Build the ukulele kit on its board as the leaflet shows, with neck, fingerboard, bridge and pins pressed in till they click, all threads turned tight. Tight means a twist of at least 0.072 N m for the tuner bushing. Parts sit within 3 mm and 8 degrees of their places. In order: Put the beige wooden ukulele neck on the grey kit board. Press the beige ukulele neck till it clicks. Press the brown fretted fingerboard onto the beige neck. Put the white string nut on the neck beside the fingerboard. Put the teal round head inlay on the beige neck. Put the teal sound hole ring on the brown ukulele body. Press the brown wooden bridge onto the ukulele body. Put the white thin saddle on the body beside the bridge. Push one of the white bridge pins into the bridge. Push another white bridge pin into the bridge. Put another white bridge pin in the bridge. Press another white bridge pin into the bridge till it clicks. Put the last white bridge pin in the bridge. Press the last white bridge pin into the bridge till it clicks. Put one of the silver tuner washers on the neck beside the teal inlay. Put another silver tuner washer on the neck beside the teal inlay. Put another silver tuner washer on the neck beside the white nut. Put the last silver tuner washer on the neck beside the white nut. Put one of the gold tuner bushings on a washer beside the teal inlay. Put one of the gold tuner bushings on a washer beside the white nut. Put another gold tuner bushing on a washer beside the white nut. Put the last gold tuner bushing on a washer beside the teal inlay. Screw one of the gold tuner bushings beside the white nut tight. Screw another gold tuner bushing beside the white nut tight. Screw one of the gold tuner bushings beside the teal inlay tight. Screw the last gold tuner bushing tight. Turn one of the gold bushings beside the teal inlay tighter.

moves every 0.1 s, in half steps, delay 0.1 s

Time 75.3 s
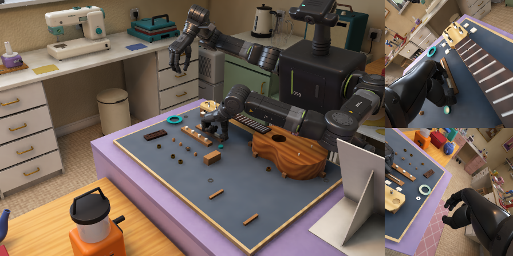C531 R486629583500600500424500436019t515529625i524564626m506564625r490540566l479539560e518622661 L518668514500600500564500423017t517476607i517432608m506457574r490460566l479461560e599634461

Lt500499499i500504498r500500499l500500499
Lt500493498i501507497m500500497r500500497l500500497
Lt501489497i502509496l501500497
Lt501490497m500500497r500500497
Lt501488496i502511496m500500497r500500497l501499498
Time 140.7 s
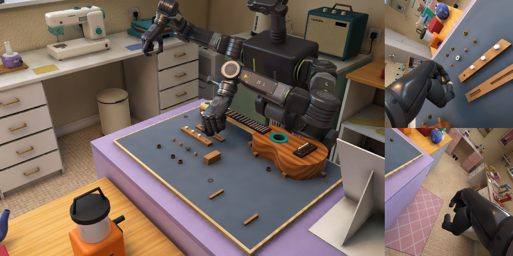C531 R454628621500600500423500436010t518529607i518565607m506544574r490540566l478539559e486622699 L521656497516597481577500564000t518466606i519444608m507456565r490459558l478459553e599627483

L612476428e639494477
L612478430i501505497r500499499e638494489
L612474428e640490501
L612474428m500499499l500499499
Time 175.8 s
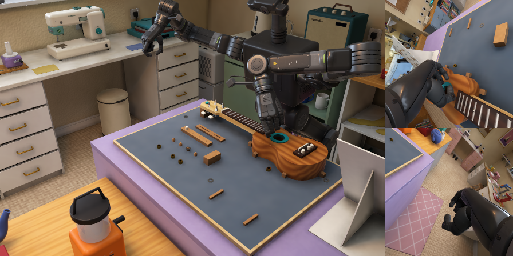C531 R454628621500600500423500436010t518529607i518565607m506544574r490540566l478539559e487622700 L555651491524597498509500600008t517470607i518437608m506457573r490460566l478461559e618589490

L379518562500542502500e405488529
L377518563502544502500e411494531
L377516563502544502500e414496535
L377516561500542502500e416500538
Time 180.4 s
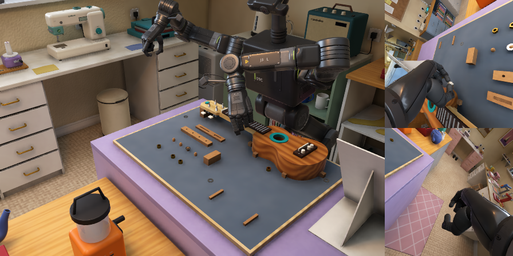C531 R454628621500600500423500436010t518529607i518565607m506544574r490540566l478539559e487622700 L541650489524597501501499600001t518465606i519444608m507455563r490457556l478458551e603588493

L612480418500444498500e597502481
L616482424500444498500e597506487
L619482432500444498500e602508491
L619484444500446498500e602514493
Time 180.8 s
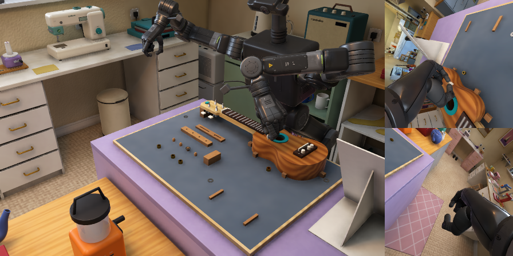C531 R454629621500600500423500436010t518529607i518565607m506544574r490540566l478539559e487623700 L563646475522597510464498593000t518465606i519444608m507455563r490457556l478458551e620590490

L614486456500450498500e602506503
L598502467500458498500e587504507
L575518476500468498500e571506508
L543528484500482498500e548508505
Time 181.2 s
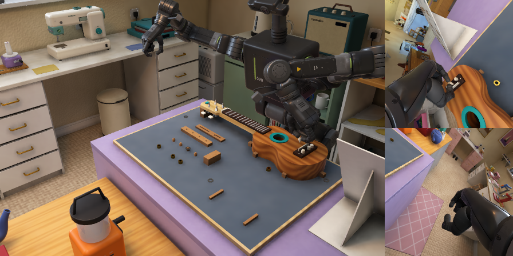C531 R454628621500600500423500436010t518529607i518565607m506544574r490540566l478539559e487622700 L583645469518597516439498579000t518465606i519444608m507455563r490457556l478458551e634592490

L518532491t501493496e530510500
L502522494t500496498i501506497r500500499e518506501
Lt500497498i501504497r500501500l501501501
Lm500500501r500501501
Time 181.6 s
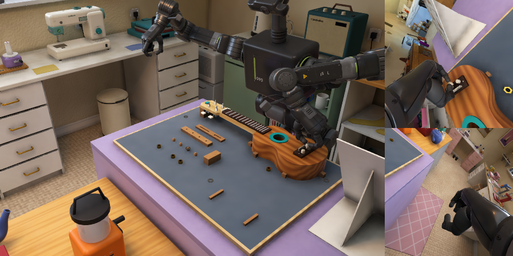C531 R454629621500600500423500436010t518529607i518565607m506544574r490540566l478539559e487623700 L585649469518597516437499577001t517466606i519445608m507455563r490457556l478458551e635593490

hold
Li501504498m500500502r500500501l500500501
hold
hold
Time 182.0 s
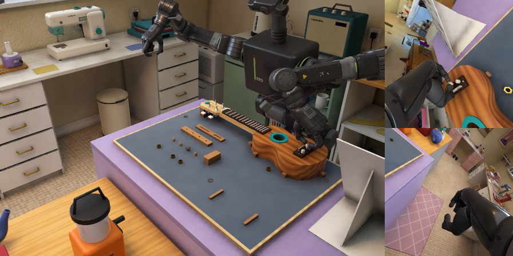C531 R454628621500600500423500436010t518529607i518565607m506544574r490540566l478539559e487622700 L585649469518597516437499577001t517465606i519444608m507455564r490458557l478459552e635593490

L498506496502498502500
L496508496
L496508496504498504500
L496508494
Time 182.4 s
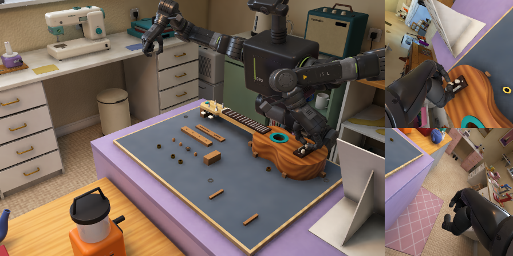C531 R454628621500600500423500436010t518529607i518565607m506544574r490540566l478539559e487622700 L585649469517597517436497577001t517465606i519444608m507455565r490458557l478459552e635593490

L498508494
L498508496502500502500
L498508498
L500508498
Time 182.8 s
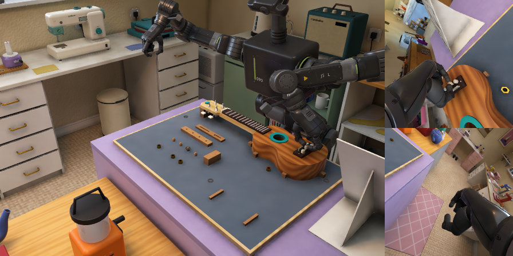C531 R454628621500600500423500436010t518529607i518565607m506544574r490540566l478539559e487622700 L584650469515597519436495577001t517465606i519444608m507455565r490458557l478459552e635594490

L502508496
L502506496
hold
L500506496
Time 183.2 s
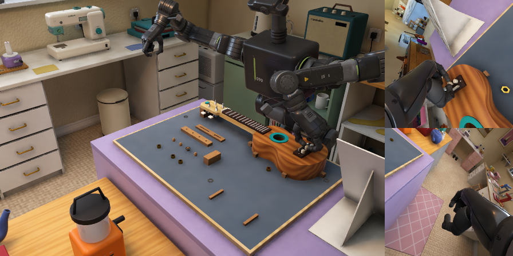C531 R454628621500600500423500436010t518529607i518565607m506544574r490540566l478539559e487622700 L585651469515597519436495577001t517465606i519444608m507455565r490458557l478459552e636594489

L498506496
L498508496
Lt501497499i500505497
Lt502496499i501506497m500500499
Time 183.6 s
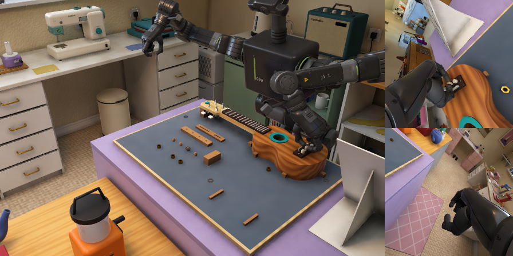C531 R454628621500600500423500436010t518529607i518565607m506544574r490540566l478539559e487622700 L585651468515597519436495577001t517465606i519444608m507455565r490458557l478459552e636594489

Lt501495498r500500499l500500499
Lt501494498i501507496m500500498r500499499
Lt501493497i501508495
Lt502491496i502510494
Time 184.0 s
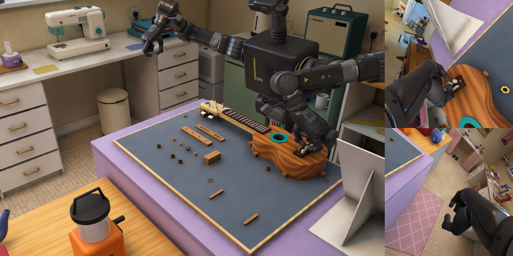C531 R454628621500600500423500436010t518529607i518565607m506544574r490540566l478539559e487622700 L585651468515597519436495577001t517465606i519444608m507455564r490457557l478459551e636594489

L500510496t502486493i503514491
L500512496t502485492i503515490
L498516496
L498518498r500500499
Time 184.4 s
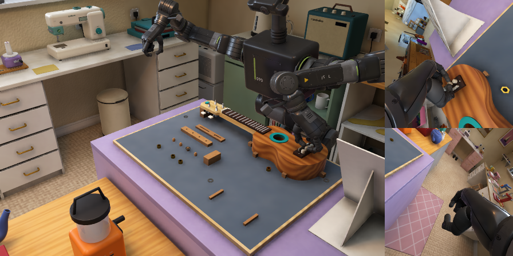C531 R454628622500600500423500436010t518529607i518565607m506544574r490540566l478539559e487622700 L585652468515597518436495577000t517465606i519444608m507455563r490457557l478459551e636595489

L498520498
L500522498
L500524496
L500526496
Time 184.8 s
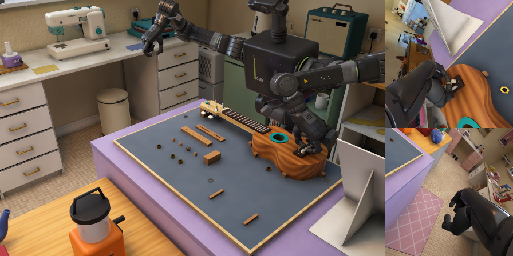C531 R454628622500600500423500436010t518529607i518565607m506544574r490540566l478539559e486622700 L585653468515597518436495577000t517465605i519444608m507455563r490457556l478459551e636595489

L498504494500500500500
L498504496502500498500
hold
R500500498 L500506498500500498500
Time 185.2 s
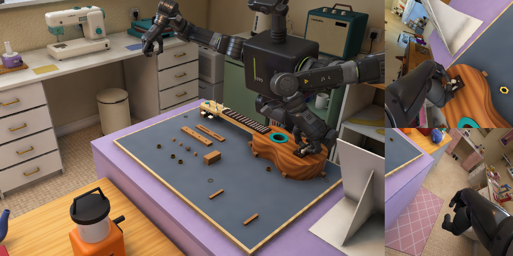C531 R454629621500600500423500436010t518529607i518565607m506544574r490540566l478539559e486622699 L584652468515597519436495577000t516465606i519444608m507455563r490457556l478459551e636595489

hold
hold
L500502498
L500500498
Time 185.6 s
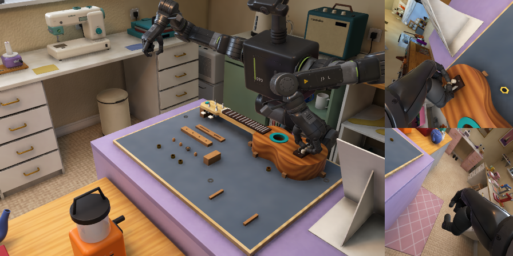C531 R454629621500600500423500436010t518529607i518565607m506544574r490540566l478539559e487623700 L584652468515597518436495577000t517465606i519444608m507455563r490457556l478459551e636595489

hold
Lt502488494i502512493
Lt501493497i500508496m500499499l500499499
hold
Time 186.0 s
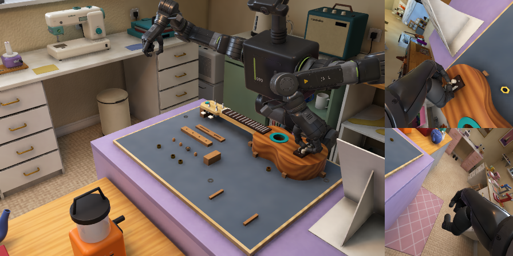C531 R454628621500600500423500436010t518529607i518565607m506544574r490540566l478539559e487623700 L585652468515597518436495577000t517465606i518444609m507455563r490457556l478458551e636595489

Lt501492496i502508495
Ll501500500
hold
hold
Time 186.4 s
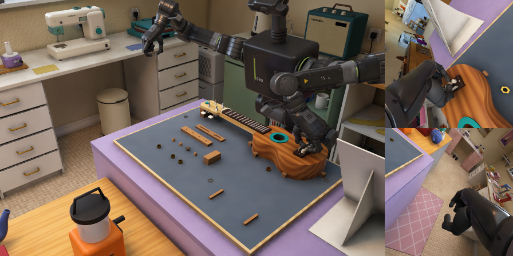C531 R454628621500600500423500436010t518529607i518565607m506544574r490540566l478539559e487623700 L585652469515597518436495577001t517465606i519445609m507454562r490457556l478458550e636595489

hold
Lt500496498i500504498
L498502496t501500500i500501500
Lt500501500i500499500
